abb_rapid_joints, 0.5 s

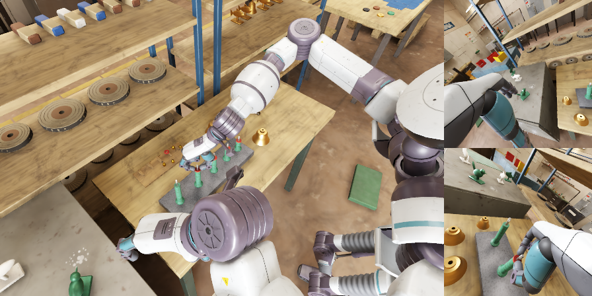R joints 127 36 -110 112 -122 54 -113, 719 3 135, -1 1 -100, 91 40 0, 7, tips 24 38 134, 27 74 136, 9 56 78. L joints 107 75 -44 123 75 -102 54, 594 399 437, 0 -1 -100, -97 -24 0, 119, tips 21 14 152, 30 -130 154, 6 -130 154. Torso joints 438. Base. Camera 445 544 992, 20 -61 -77, -94 -34 3
T_ROB_R: MoveAbsJ [127.1,36.0,-109.7,112.2,-122.4,53.9,-113.2], vmax, fine, tool0;
T_ROB_R: g_MoveTo 6.6;
T_ROB_R: Set_thumb [24.4,37.7,133.9];
T_ROB_R: Set_index [26.6,73.8,135.9];
T_ROB_R: Set_middle [8.8,55.8,78.4];
T_ROB_L: MoveAbsJ [107.2,74.8,-44.0,123.0,75.2,-102.0,53.7], vmax, fine, tool0;
T_ROB_L: g_MoveTo 119.0;
T_ROB_L: Set_thumb [21.5,13.7,151.9];
T_ROB_L: Set_index [29.9,-129.6,153.6];
T_ROB_L: Set_middle [5.8,-130.1,154.5];
Set_torso [437.7];
Set_base [0.0,0.0,0.0];

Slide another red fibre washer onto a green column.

T_ROB_R: MoveAbsJ [127.0,35.9,-109.7,112.2,-122.5,53.9,-113.2], vmax, fine, tool0;
T_ROB_R: g_MoveTo 6.8;
T_ROB_R: Set_thumb [24.4,36.8,133.8];
T_ROB_R: Set_index [26.7,74.8,135.9];
T_ROB_R: Set_middle [8.8,55.8,78.3];
Set_base [0.0,-0.1,0.0];
